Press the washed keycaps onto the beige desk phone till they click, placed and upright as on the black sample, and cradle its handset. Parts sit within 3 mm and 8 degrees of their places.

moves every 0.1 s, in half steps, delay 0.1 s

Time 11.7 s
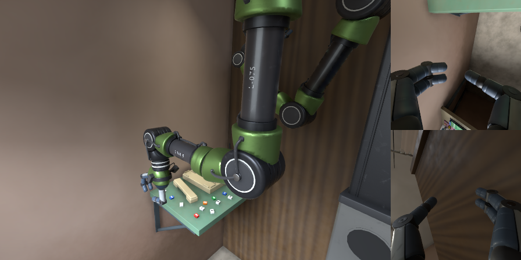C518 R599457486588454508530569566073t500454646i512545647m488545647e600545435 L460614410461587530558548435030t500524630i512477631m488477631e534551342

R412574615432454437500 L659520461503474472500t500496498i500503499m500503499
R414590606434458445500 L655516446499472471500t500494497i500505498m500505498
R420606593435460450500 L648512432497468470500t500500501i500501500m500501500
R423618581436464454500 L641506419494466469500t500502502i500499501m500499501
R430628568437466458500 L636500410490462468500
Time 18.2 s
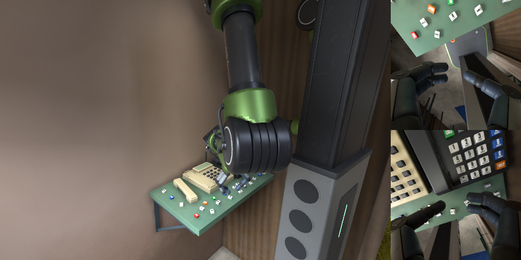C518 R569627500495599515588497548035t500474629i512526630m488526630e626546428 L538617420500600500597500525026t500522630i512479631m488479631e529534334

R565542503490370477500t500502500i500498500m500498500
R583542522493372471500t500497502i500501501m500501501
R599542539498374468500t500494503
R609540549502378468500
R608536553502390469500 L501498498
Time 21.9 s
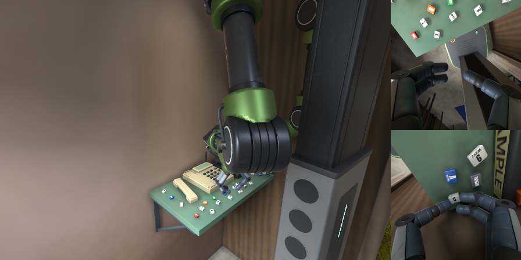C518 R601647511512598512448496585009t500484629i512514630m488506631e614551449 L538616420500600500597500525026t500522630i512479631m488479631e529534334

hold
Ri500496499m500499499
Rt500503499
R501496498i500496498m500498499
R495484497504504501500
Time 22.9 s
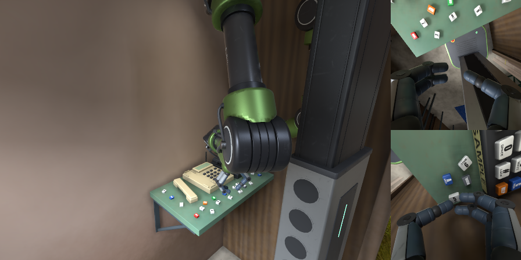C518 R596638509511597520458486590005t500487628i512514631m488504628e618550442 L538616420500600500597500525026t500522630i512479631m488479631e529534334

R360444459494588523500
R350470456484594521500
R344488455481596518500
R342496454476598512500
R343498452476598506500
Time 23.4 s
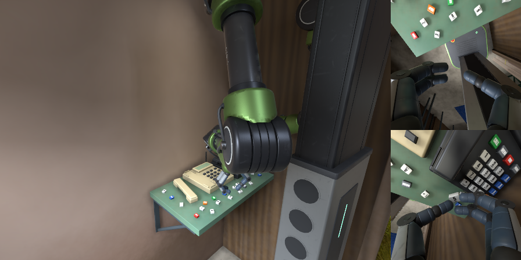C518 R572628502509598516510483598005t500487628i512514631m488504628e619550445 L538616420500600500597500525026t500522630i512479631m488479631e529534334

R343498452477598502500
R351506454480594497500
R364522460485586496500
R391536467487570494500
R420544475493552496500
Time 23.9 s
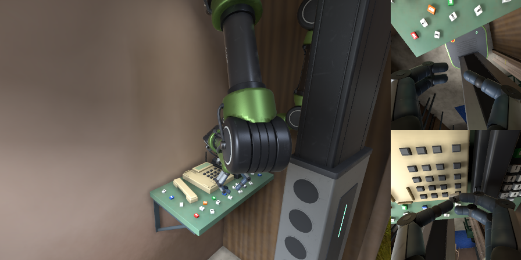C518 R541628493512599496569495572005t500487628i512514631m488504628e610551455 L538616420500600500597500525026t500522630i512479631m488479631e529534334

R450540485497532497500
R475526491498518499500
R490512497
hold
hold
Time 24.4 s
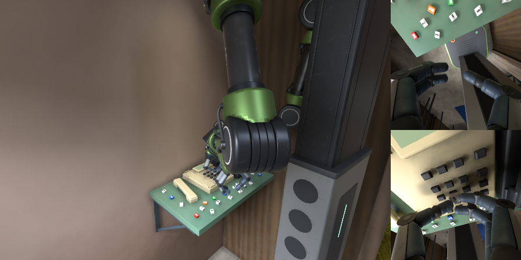C518 R528635489513598487587495548005t500487628i512514631m488504628e604550459 L537617420500600500597500525026t500522630i512479631m488479631e529534334

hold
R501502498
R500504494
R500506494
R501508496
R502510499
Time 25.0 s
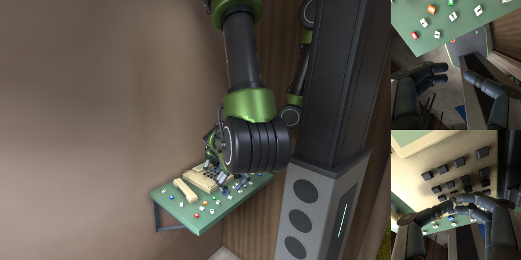C518 R528636488512598487588495548005t500487628i512514631m488504628e604550459 L537617420500600500597500525026t500522630i512479631m488479631e529534334

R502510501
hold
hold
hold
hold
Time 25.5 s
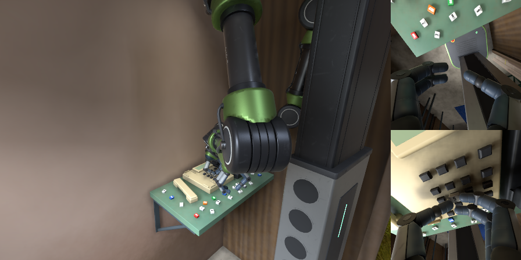C518 R528638488512598487588495548005t500487628i512514631m488504628e603550459 L537616420500600500597500525026t500522630i512479631m488479631e529534334

R500500500t500502499i500497499
Rt500500499i500499500
R500492500504498493500t500498500i500502500m500502500
R502484501507498487500t500497500i500503500m500503500
R509482504511496482500t500495501i500505500m500507501
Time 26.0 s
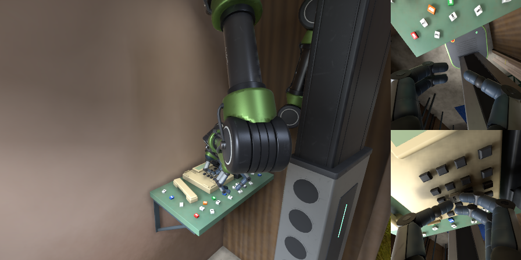C518 R528637488513598488587495548005t500487628i512514631m488504628e603550459 L537617420500600500597500525026t500522630i512479631m488479631e529534334

R520490511511496480500t500497501i500502500m500510502
R520510511508496484500t500498501m500509502
R513528507
R508532502m500503501 L502500501
Rt500499501m500502500
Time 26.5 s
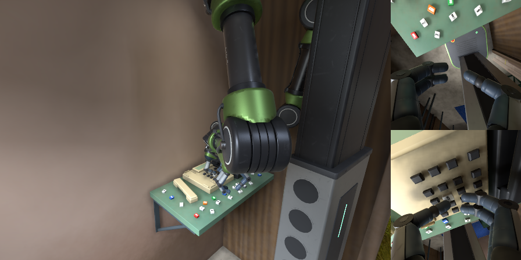C518 R530636490523597494585483549016t500483629i512518631m488514630e601550460 L537616420500600500597500525026t500522630i512479631m488479631e529534334

R508502500t500497503
R508482500
R508480500t500495505
Rt500496503
Rt500499500
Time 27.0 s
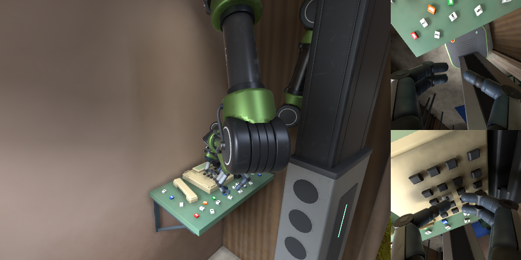C518 R530636490524597494585482550018t500482630i512517631m488517630e601550460 L537617420500600500597500525026t500522630i512479631m488479631e529534334

R502496499t500501499
hold
hold
hold
R509498498501492502500 L496516514496482499500t500502500i500498500m500498500
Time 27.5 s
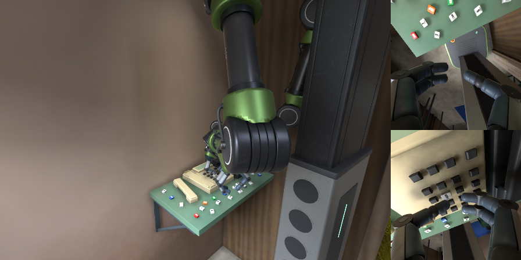C518 R531635490525597494585481550019t500481630i512517631m488517630e602550460 L538617420500600500597500525026t500522630i512479631m488479631e529534334

R518494496503482505500 L490536530492462500500
R537490491504462509500 L479566556488432499500
R557486486505440512500 L471590577485408496500
R584480479507414514500 L464604590483392493500
R604476474508392517500 L463608594484386492500
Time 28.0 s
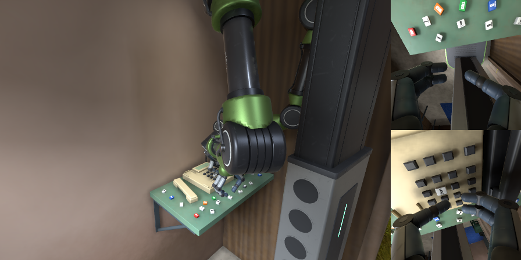C518 R534635489522598499578483560018t500482630i512517631m488517630e607550457 L535623426501600496588501547029t500524630i512478631m488478631e529538342

R620472470510376517500 L468592581488402491500
R628470470510366515500 L475572564492422492500
R633468467512360509500 L486544538495452495500
R635466467511358505500
R635466467511358497500
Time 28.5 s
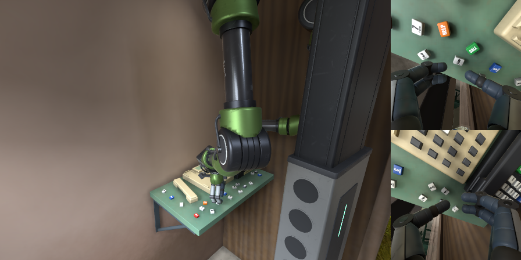C518 R555630485503599517515483597018t500482630i512517631m488517630e626549443 L529642442513599489540505592029t500524630i512477631m488477631e529546358

R633466467511358490500
R632468469508358484500 L500500500
R632468471504360476500
R629468472500364469500
R623470474497370466500
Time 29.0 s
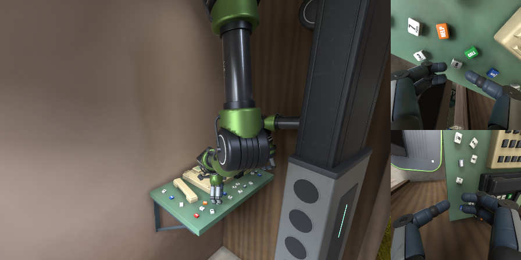C518 R584622478486598517421479557018t500482630i512517631m488517630e645542429 L529644443514598490534505594029t500524630i512477631m488477631e529546359

R606472481492384467500
R588478486489404472500
R565484490487430478500
R543490493490452485500
R524494496492472492500
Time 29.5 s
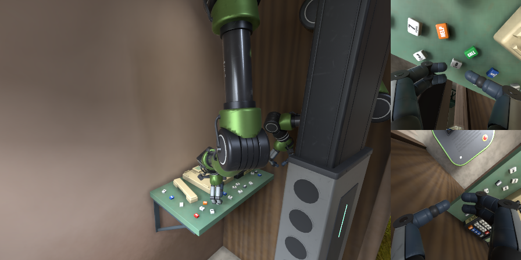C518 R605617473497600503401497485018t500482630i512517631m488517630e657534423 L529644443514598490534505594029t500524630i512477631m488477631e529546359

hold
hold
hold
hold
hold
L498510499t500495500i500505500m500505500
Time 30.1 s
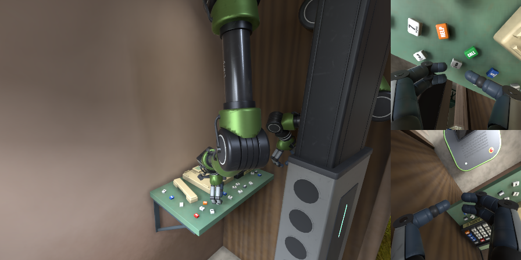C518 R608616473500600499404500473018t500482630i512517631m488517630e657533421 L529644443514598490534505594029t500524630i512477631m488477631e529546359

L498518499
L498520499t500495500i500505500m500505500
L500516500t500495500i500505500m500505500
L501510498t500495500i500505500m500505500
L500506500t500495500i500505500m500505500
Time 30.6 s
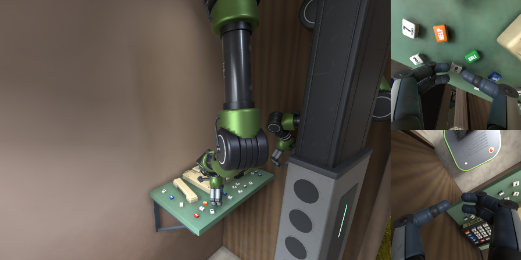C518 R608617473500600500404500473018t500482630i512517631m488517630e657533421 L528647443514598490534505594016t500517630i512484631m488484631e529546360

Lt500495500i500505500m500505500
Lt500500499i500501500m500505500
Lt500501500m500505500
Li500500499m500505500
Lm500505500
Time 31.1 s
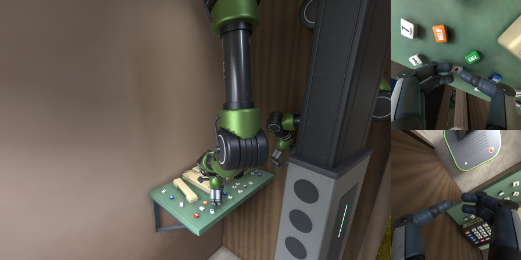C518 R608617473500600500404500473018t500482630i512517631m488517630e657533421 L528647443514598490534505594009t500515629i512486631m488490631e529547360

Lt500499499i500502499m500500499
Lt500497498i500503499m500500499
Lt500496498i500504499m500500499
Lt500497499
hold
L501500498
L501498498t500497499i500504498m500501499
L500482508500502500500i500505498m500502499
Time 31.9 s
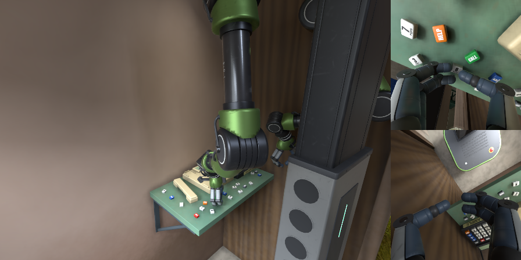C518 R608617473500600500404500473018t500482630i512517631m488517630e657533421 L528647443514598490534505594006t500513628i512486631m488493630e529547360

L502458523500504500500t500496498
L505432553500508500500i500506497m500502499
L506412586500512500500
L509418614500514500500t500496498
L509442629500516500500
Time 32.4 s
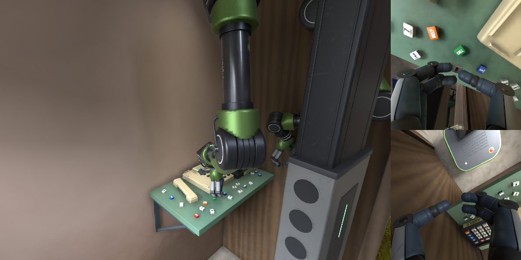C518 R608616473500600500404500473018t500482630i512517631m488517630e657533421 L529640448514598490536505593005t500513628i512486631m488495629e527547362

L512474634500516500500
L512500636500518500500
L511516621500516500500
L508522595501512498500
L505520561501508498500
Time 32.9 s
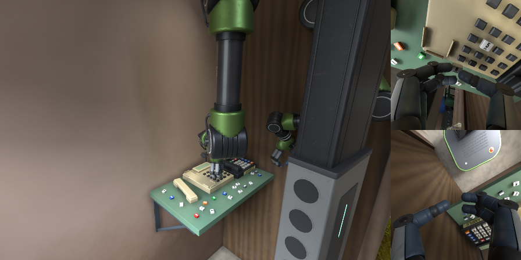C518 R608617473500600500404500473018t500482630i512517631m488517630e657533421 L531632474512599488547505588005t500513628i512486631m488496628e524551386

L502512532
hold
hold
hold
hold
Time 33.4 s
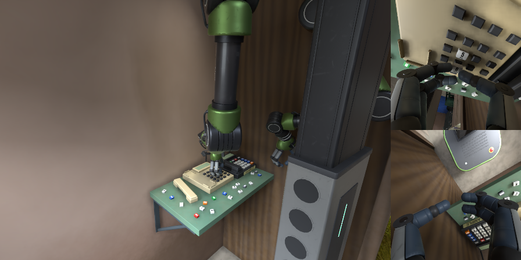C518 R608617473500600499404500473018t500482630i512517631m488517630e657533421 L532635484512598487551505586005t500513628i512486631m488496628e523550395

L502504501
L501510502
L501512502
L500512500
hold
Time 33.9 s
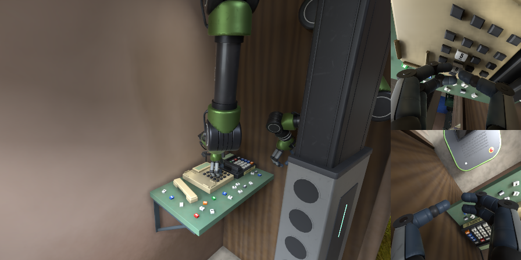C518 R608617473500600499404500473018t500482630i512517631m488517630e657533421 L532637485512598487551505586005t500513628i512486631m488496628e523550396

L501504498
hold
hold
L501502498t500497498i500505498
L501502498499500502500t500499499i500502499
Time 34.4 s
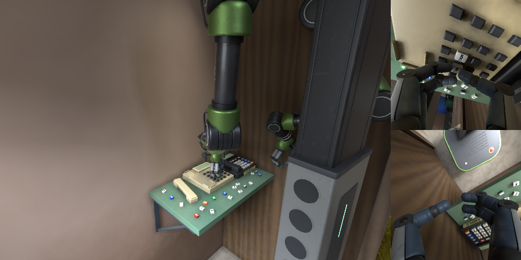C518 R608617473500600500404500473018t500482630i512517631m488517630e657533421 L532637485512598487551505586005t500513628i512486631m488496628e523550396

L501494498495500505500t500501500i500499500m500499500
L501484498487502509500t500502500i500498500m500498500
L492482490483504510500t500504500i500496500m500496500
L485488479480504511500m500490501
L485510479485502509500t500503501i500499500m500490502
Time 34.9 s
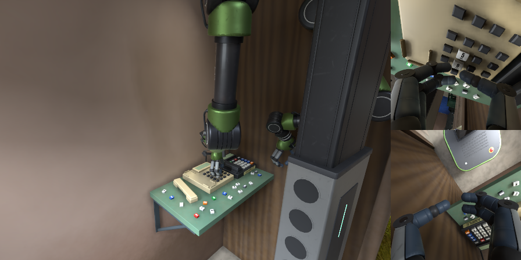C518 R608617473500600499404500473018t500482630i512517631m488517630e657533421 L532636484508598482551511585008t500515628i512484631m488494628e523550398

L491526487m500492502
L496532493
hold
L498502493t500503503m500499500
L496484491t500505505
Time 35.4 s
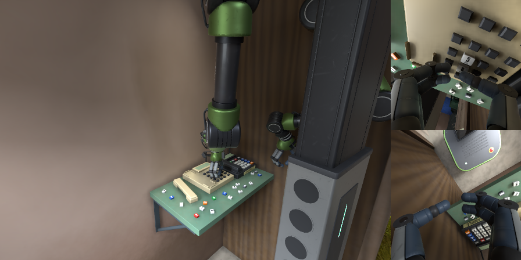C518 R608617473500600500404500473018t500482630i512517631m488517630e657533421 L530638483505597477552517584013t500514626i512483631m488484630e523550400

L496480493t500506505
L497486495498500499500
Lt500501500
L501496498t500499499
hold
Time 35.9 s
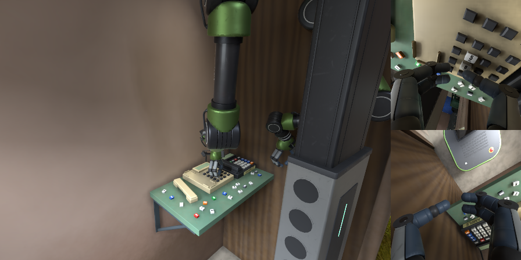C518 R608617473500600499404500473018t500482630i512517631m488517630e657533421 L530636481505597476552518584019t500520631i512483631m488484630e523550399

Lt500499499
hold
L503498497t500503500i500496500m500495501
L516492488502504499500t500506500i500494500m500493500
L536486474505510497500t500505500m500494500
L566486455508516494500
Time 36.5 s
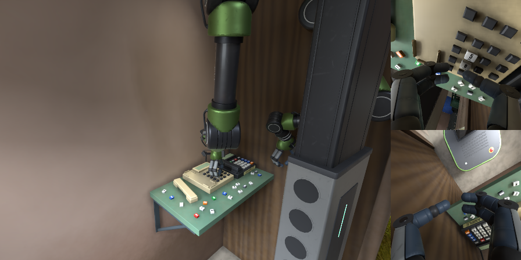C518 R608617473500600499404500473018t500482630i512517631m488517630e657533421 L530635481505597476552518583024t500521630i512480631m488480631e523550398

L591494437510522492500
L606516427513524491500
L609536423513526489500
L594552434511522489500
L574556447509518490500
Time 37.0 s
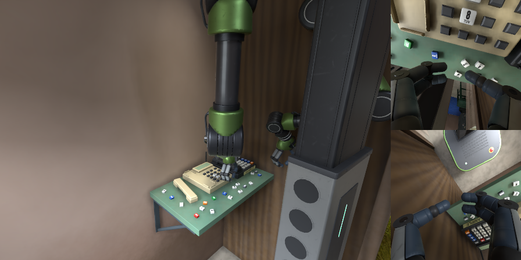C518 R608617473500600499404500473018t500482630i512517631m488517630e657533421 L548636470506598482564510576030t500524630i512477631m488477631e523551386

L544544468
hold
L508510494
hold
hold
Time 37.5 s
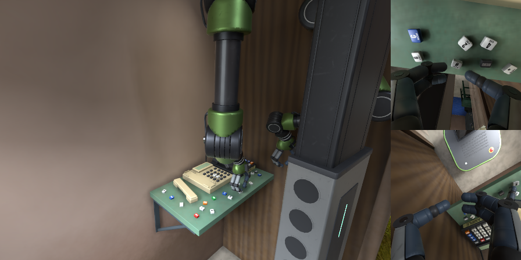C518 R608617473500600499404500473018t500482630i512517631m488517630e657533421 L557644464508599485570505571030t500524630i512477631m488477631e522551383

hold
L498508499500502500500t500495500i500505500m500505500
L498518499
L498520499t500495500i500505500m500505500
L500516500t500495500i500505500m500505500
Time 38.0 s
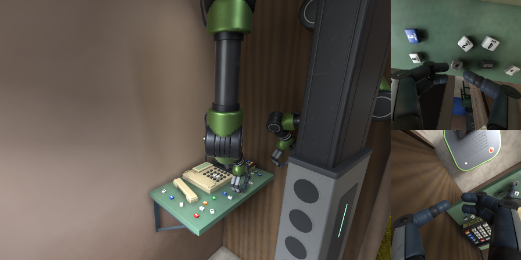C518 R608617473500600500404500473018t500482630i512517631m488517630e657533421 L557645463509599485571505571022t500520630i512481631m488481631e523551384

L500510500t500495500i500505500m500505500
Lt500495500i500505500m500505500
Lt500495500i500505500m500505500
Lt500499500i500501500m500505500
Lt500501500i500500499m500505500
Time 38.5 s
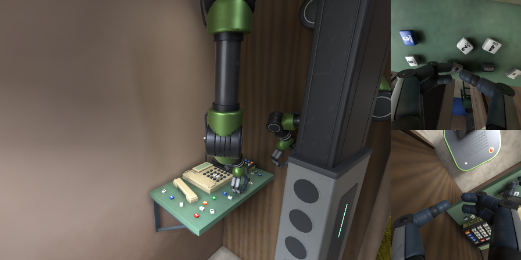C518 R608617473500600500404500473018t500482630i512517631m488517630e657533421 L557647464509599485571504571011t500514630i512486631m488487631e523551385

L499502498m500505500
Lm500505500
Lt500499500m500502500
Lt500497498i500502499m500500499
Lt500496498i500503499m500500499
hold
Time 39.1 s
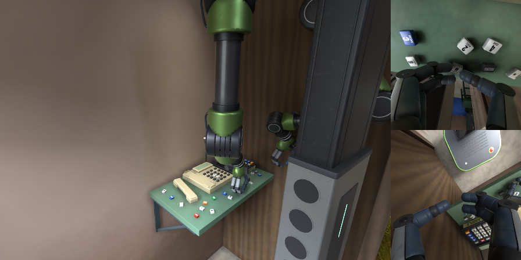C518 R608617473500600500404500473018t500482630i512517631m488517630e657533421 L557647463509599485571504571007t500514629i512485631m488493630e523551385

Lt500498500
Lt500499500
L501496498
L491482510500496500500t500498499
L475456533500488500500
L452434564500480500500
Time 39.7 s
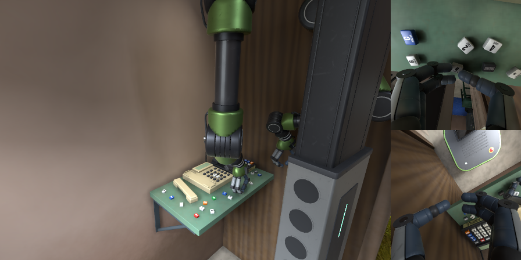C518 R608617473500600500404500473018t500482630i512517631m488517630e657533421 L557647464509599485571505571006t500513629i512486631m488493630e523551385

L430422591500470500500
L422438599500466500500
L425470594500468500500
L444494570499476502500i500503499m500501500
L466504541t500497498i500504498m500501499
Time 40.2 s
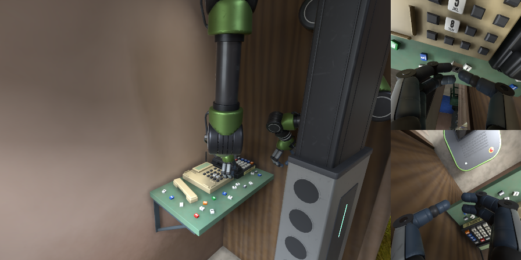C518 R608617473500600500404500473018t500482630i512517631m488517630e657533421 L547635478511598487558504581006t500513629i512486631m488493630e524551391

Lt500498499i500503499
L495500505500498500500
Lm500500501
hold
L501502498
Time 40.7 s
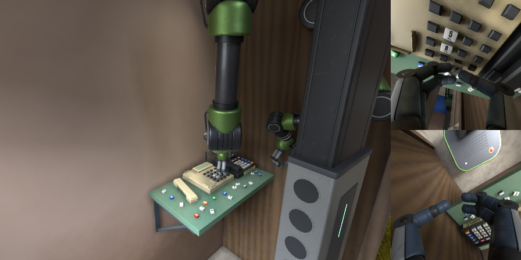C518 R608617473500600499404500473018t500482630i512517631m488517630e657533421 L541635485512598487551505586005t500513628i512486631m488494629e524550396

L500506500
L500510500
L500512500
L500510500
hold
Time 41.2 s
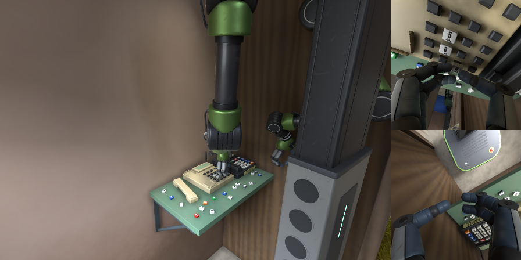C518 R608617473500600499404500473018t500482630i512517631m488517630e657533421 L541637485512598487551505586005t500513628i512486631m488494630e524550397

L501504498
hold
hold
hold
Lt500499500i500503499
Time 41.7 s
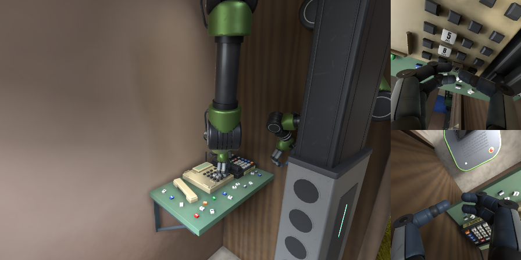C518 R608617473500600499404500473018t500482630i512517631m488517630e657533421 L541638485512598487551505586005t500512628i512486631m488494630e524550397

Li500501500
L500492500495500505500t500501500i500499500m500499500
L499484498487502509500t500502500i500498500m500497500
L492482490480504511500t500504500i500496500m500496500
L485490479480504511500t500504500m500490500
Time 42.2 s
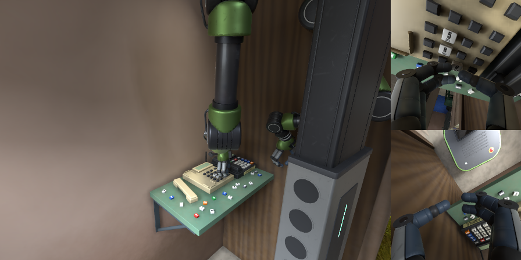C518 R608617473500600499404500473018t500482630i512517631m488517630e657533421 L541637485510598485551508586007t500513629i512485631m488493630e524550398

L485510479485502509500i500499499
L490528485t500502500
L496532493t500501501i500501500
hold
L498502493t500503503
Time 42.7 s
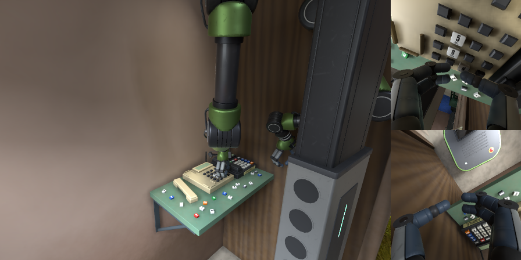C518 R608617473500600500404500473018t500482630i512517631m488517630e657533421 L539638483505597476552518584015t500515627i512483630m488484630e524550401

L496484491t500505505
L496480493t500506505
Lt500505504
Lt500502501
Lt500499499
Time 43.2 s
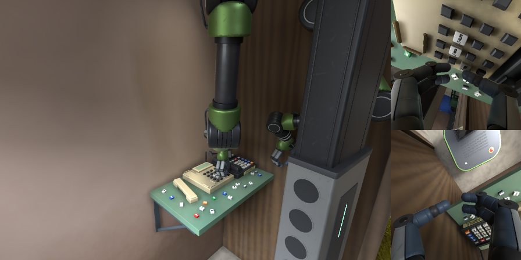C518 R608617473500600499404500473018t500482630i512517631m488517630e657533421 L539636482505597476552518584019t500519631i512483631m488483630e524550400

L501498498t500498498
hold
L494496490t500503499i500496499m500496500
L487492478i500496500
L473488452502496499500
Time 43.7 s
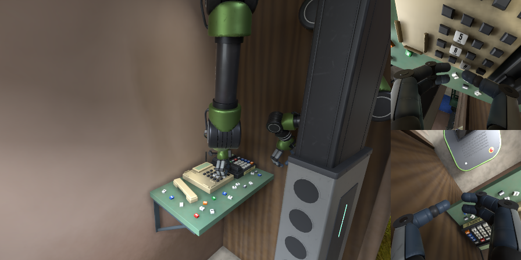C518 R608617473500600499404500473018t500482630i512517631m488517630e657533421 L539635482505597476552519584019t500519629i512483631m488483630e524550399

L454488422505494497500
L438492391507490496500
L428494371510490494500
L423498362510488494500
L421498359509488496500
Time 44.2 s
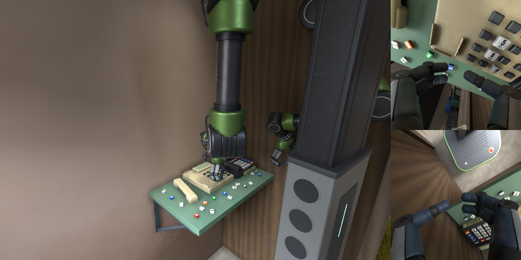C518 R608617473500600499404500473018t500482630i512517631m488517630e657533421 L529634467508598479548514586025t500522629i512479631m488479630e524550381

L423510362509488496500
L426530367509490498500
L438548384507490498500
L453558411504492499500
L469552444
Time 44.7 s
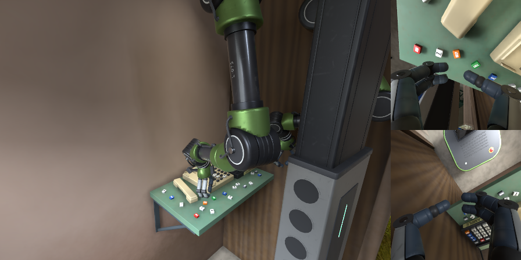C518 R608616473500600500404500473018t500482630i512517631m488517630e657533421 L514637440513598487542506591025t500522629i512479631m488479630e537546362

L483534471502498501500
hold
L497506497
hold
hold
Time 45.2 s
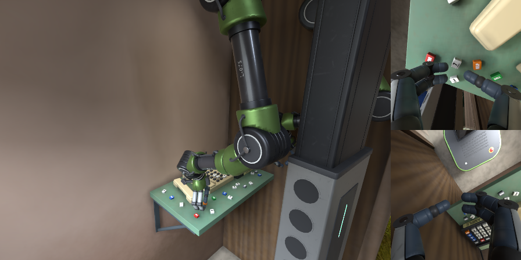C518 R608617473500600500404500473018t500482630i512517631m488517630e657533421 L510644433514598489540505592025t500522629i512479631m488479630e542546363

L498510499t500496500i500504500m500504500
L499518498t500495500i500505500m500505500
L498522499i500505500
L498518499t500495500i500505500m500505500
Lt500495500i500505500m500505500
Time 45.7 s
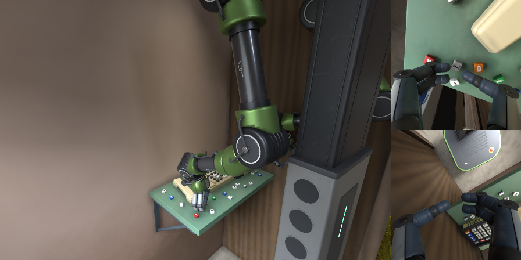C518 R608617473500600500404500473018t500482630i512517631m488517630e657533421 L510646432513598489540505592017t500518629i512483631m488483630e542546364

Lt500495500i500505500m500505500
Lt500495500i500505500m500505500
Lt500495500i500505500m500505500
Lt500501500i500500499m500505500
Li500500499m500505500
